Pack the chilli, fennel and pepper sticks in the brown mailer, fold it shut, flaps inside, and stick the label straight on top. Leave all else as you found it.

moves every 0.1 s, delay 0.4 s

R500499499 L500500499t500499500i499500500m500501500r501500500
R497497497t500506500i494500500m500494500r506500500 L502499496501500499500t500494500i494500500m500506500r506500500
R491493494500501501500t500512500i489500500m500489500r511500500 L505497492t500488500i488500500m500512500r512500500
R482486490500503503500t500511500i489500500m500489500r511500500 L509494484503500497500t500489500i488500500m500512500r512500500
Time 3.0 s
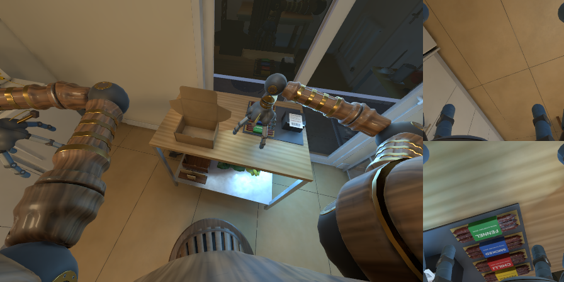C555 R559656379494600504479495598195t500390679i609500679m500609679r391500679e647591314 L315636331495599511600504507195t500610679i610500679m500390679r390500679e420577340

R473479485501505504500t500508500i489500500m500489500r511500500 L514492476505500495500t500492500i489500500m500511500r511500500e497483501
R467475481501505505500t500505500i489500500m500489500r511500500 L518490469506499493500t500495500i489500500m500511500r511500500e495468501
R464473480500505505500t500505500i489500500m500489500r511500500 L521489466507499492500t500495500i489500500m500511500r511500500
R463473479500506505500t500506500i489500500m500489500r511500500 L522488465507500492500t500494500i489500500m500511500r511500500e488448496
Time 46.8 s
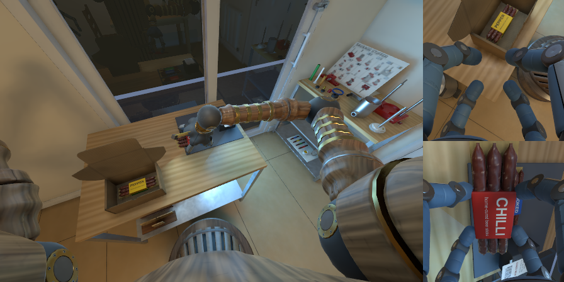C554 R479651357470588536539477589076t500451678i549501679m502548678r452499678e603595348 L365613262543571556586450497050t500535679i535500679m500465679r466500678e373527311

R470501462499500498500e440511511
R462501469498501497500i488492496m494490497r509507497e432509509
R456501475497501496500e431505506
R453501478496500496500e433503501
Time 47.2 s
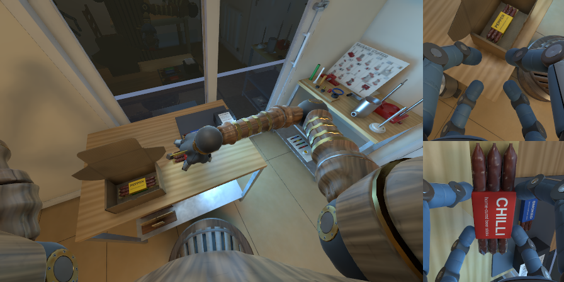C554 R476651335469587538538475589076t500451678i549501679m502548678r452499678e593600350 L365613263543571556587450497050t500535679i535500679m500465679r466500678e373527312

R453500478496501496500e436502497
R453500479496501497500e439501493
R453500480496501497500e443500490
R452502483495501495500m493490497r510508497e446499488
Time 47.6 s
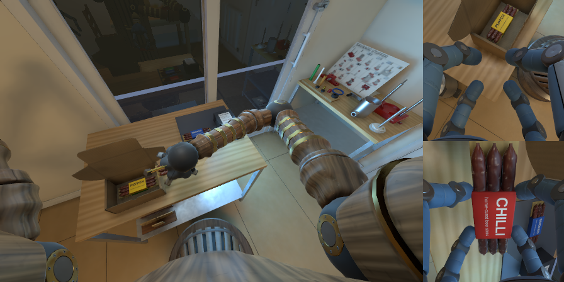C554 R460652321473589536539476589076t500451678i549501678m502548678r451499678e564603354 L365613263543571556587450497050t500535679i535500679m500465679r466500678e373527312

R451504486494500494500e448498485
R452506488493500494500e452498483
R455506490493501495500e457496483
R466504493495501497500
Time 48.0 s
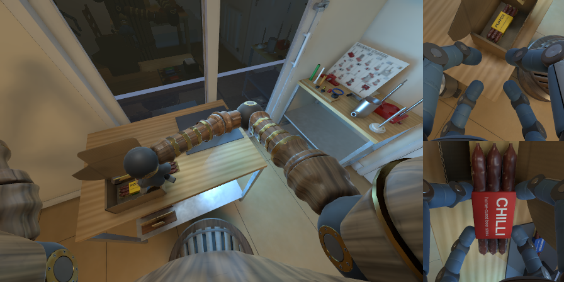C554 R439652312480593530539479590076t500451678i549501678m502548678r451499678e536604351 L365613263543571556587450497050t500535679i535500679m500465679r466500678e374527312

R479502496497500498500
R491500499m492490497
hold
R502499500500500501500
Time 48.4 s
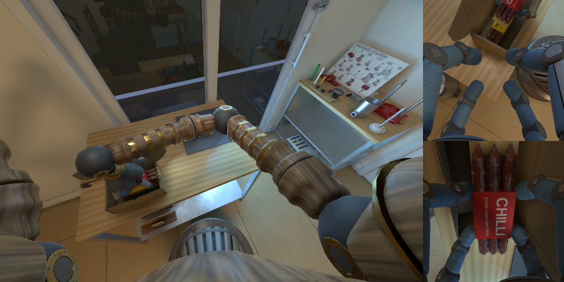C554 R418655306491597521538484591076t500452678i549501678m502548678r451499678e513602343 L365613263543571556587450497050t500535679i535500679m500465679r466500678e374527312

hold
R501500499
R499506500499500500500
R498513502498500500500
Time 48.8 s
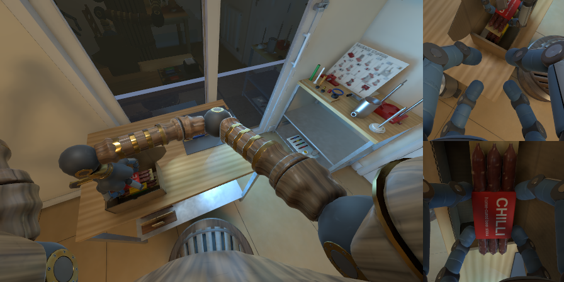C554 R412656305493598518538486592076t500452678i549501678m502548678r451499678e508602340 L365613263543571556587450497050t500535679i535500679m500465679r466500678e374527312

R498519503497500499500e501508497
R499522503497500499500e501508497
R499522502e502510497
R500520500e501510496
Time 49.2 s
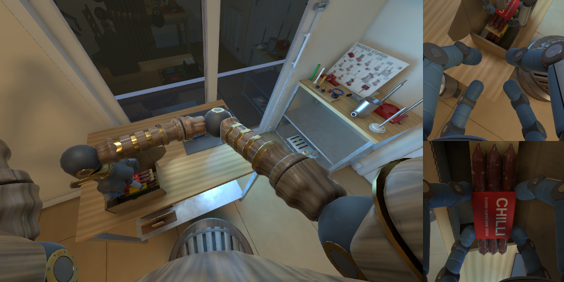C554 R411657305493598517538487592076t500452678i549501678m502548678r451499678e508603340 L365613263543571556587450497050t500535679i535500679m500465679r466500678e374527312

R501517499500500500500e501508497
R501513499
R501509499
R501506500
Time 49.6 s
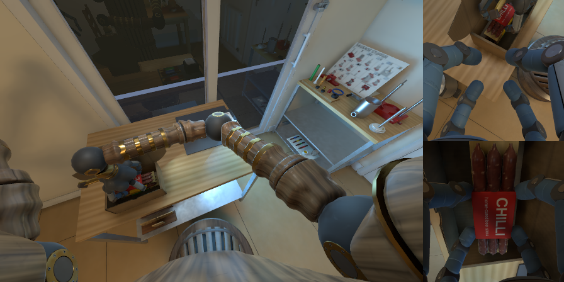C554 R410667306494599513538490592076t500452678i549501678m502548678r451499678e509607339 L365613263543571556587450497050t500535679i535500679m500465679r466500678e374527312

hold
R502500499
hold
R501499499
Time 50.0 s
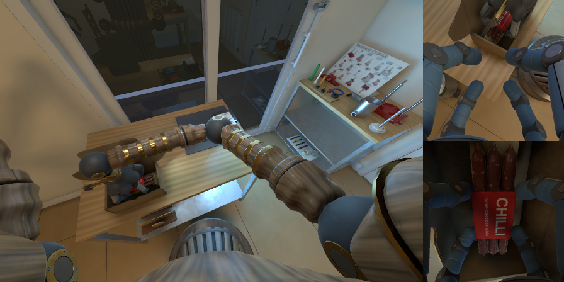C554 R410674306495599513538490592076t500452678i549501678m502548678r451499678e510610338 L365613263543571556587450497050t500535679i535500679m500465679r466500678e374527312

Rt500506498i491496497m496492498r507504498
R500499499t500502499i497498499m498497499r503502499
Rt500499500i501500500m500501500r499500500
R501498499t500499500m500501500
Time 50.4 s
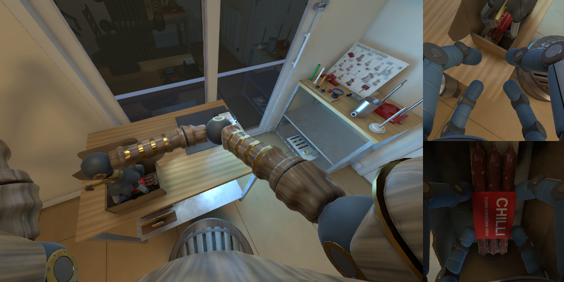C554 R410675306495599513538490592076t500452678i549501678m502548678r451499678e510610338 L365613263543571556587450497050t500535679i535500679m500465679r466500678e374527312

R502497499t500498500i502499500m499502500r498501500
R502493499t500498500i502499500m499502500r497501500
R502488499t500498500i502499500m499502500
R502479498m499502500
R504471497501500501500t500499500i501499500m499502500r499501500e497486505
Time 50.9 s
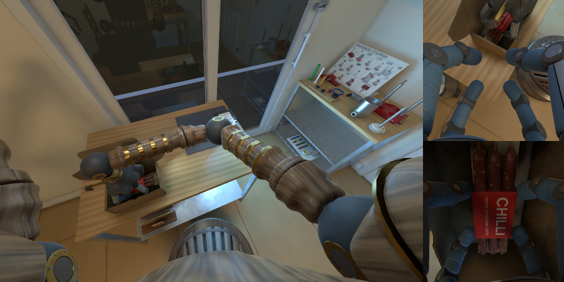C554 R410674306495599513538490592080t500450679i551502679m503549679r450498678e510610337 L365613263543571556587450497050t500535679i535500679m500465679r466500678e374527312

R510466495503501502500t500499500m499502500e501483508
R517465495505501503500e506486509
R529473496505501505500m499501500e520495512
R538483498505502506500e530502513
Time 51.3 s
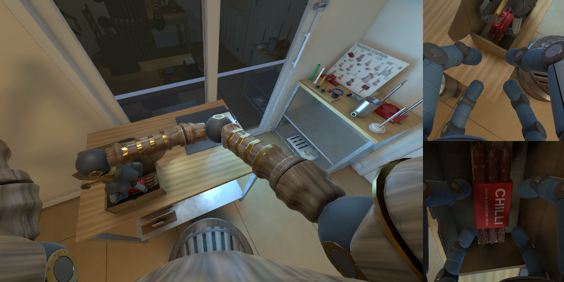C554 R411667306494599513538490592085t500448679i553501679m501552679r447499678e510609338 L365613263543571556587450497050t500535679i535500679m500465679r466500678e374527312

R534491499504502505500r499500501e527504510
R524496499502501503500e518503506
R512499499501501501500
hold
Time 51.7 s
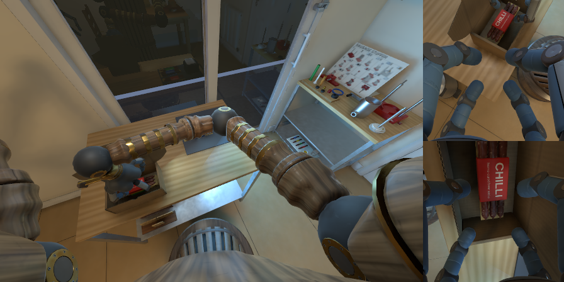C554 R420655305488597520540486590087t500447679i553501679m500553679r447499678e515604343 L365613263543571556586450497050t500535679i535500679m500465679r466500678e374527312

hold
R501499499
hold
hold
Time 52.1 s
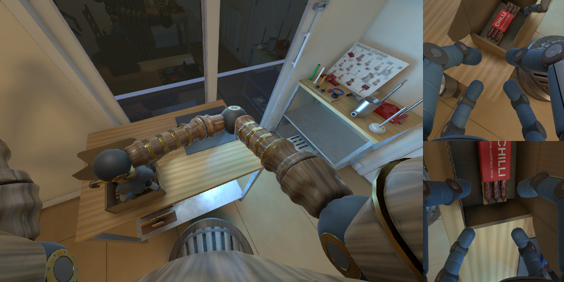C554 R428653305483596524543486589087t500447679i553501679m500553679r446499679e523605346 L365613263543571556587450497050t500535679i535500679m500465679r466500678e373527312

hold
R502499500
hold
hold
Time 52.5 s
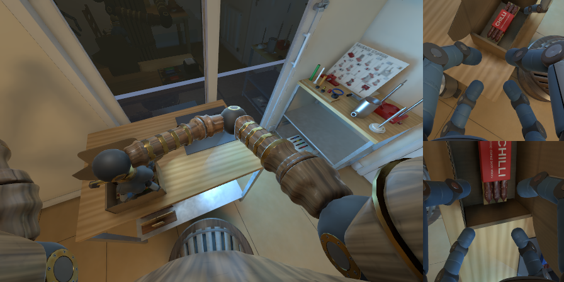C554 R428653305484596524543485589087t500447679i553501679m500553679r446499679e523605346 L365613263543571556587450497050t500535679i535500679m500465679r466500678e374527312

hold
B498501501
B490503502
B479506504
B468509506
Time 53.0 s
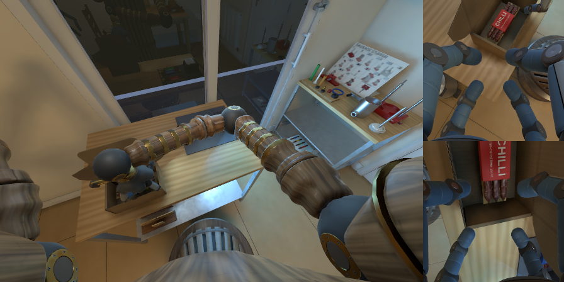C554 R428653305484596524543485589087t500447679i553501679m500553679r446499679e524605346 L365613263543571556587450497050t500535679i535500679m500465679r466500678e374527312

B459512509
B451514511
B445516512
B441517512
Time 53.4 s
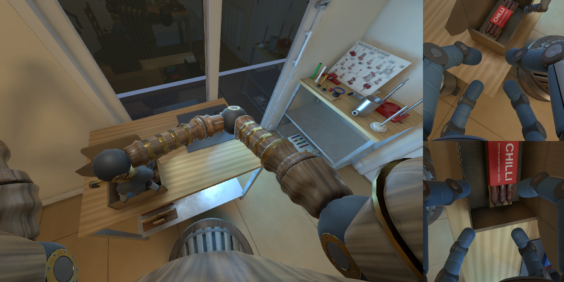C555 R428653304484596523543486589087t500447679i553501679m500553679r446499679e524605346 L365613262543571556587450497050t500535679i535500679m500465679r466500678e374527312

B439518513
B439518513
B440517513
B443516513
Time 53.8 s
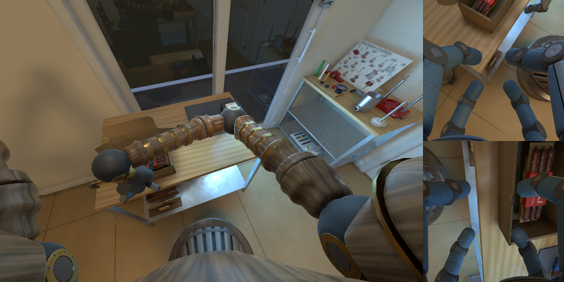C554 R428653305484596524543485589087t500447679i553501679m500553679r446499679e524605349 L365613262543571556586450497050t500535679i535500679m500465679r466500678e374527315

B447515512
B454514510
B463511508
B473508506
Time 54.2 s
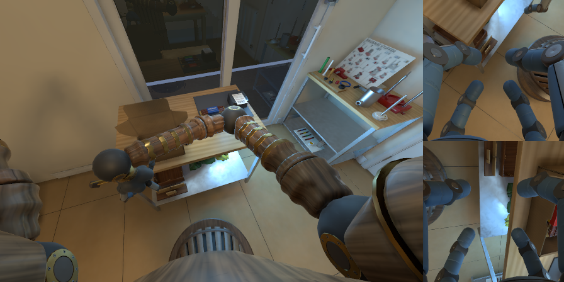C554 R428653305484596524543485589087t500447679i553501679m500553679r446499679e525605350 L365613263543571556586450497050t500535679i535500679m500465679r466500678e375527316

B483505504
hold
hold
hold
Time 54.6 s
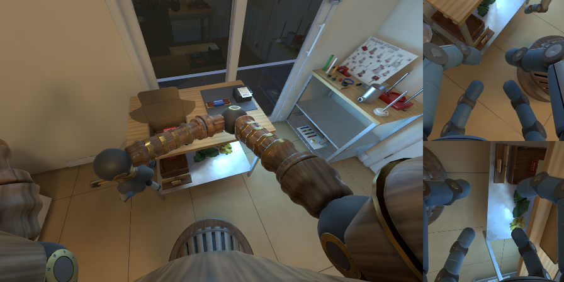C554 R428653306484596524543485589087t500447679i553501679m500553679r446499679e525605349 L365613264543570557586450497050t500535679i535500679m500465679r466500678e375527316

hold
hold
hold
hold
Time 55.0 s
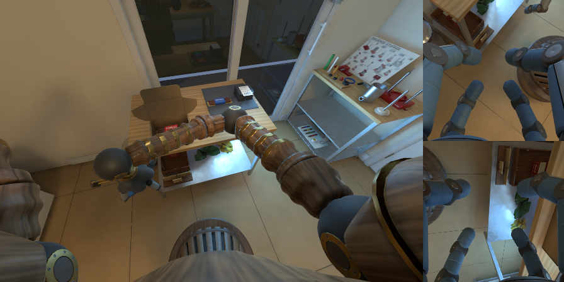C554 R428653306484596523543485589087t500447679i553501679m500553679r446499679e524605346 L365613263543571556587450497050t500535679i535500679m500465679r466500678e374527312

hold
hold
R505498506499500501500t500505500i495499500m500495500r506501500 L502501505500500501500t500503500i503500500m500497500r497500500
R510496515499500502500t500511500i489499500m500489500r512501500 L502503511501500502500
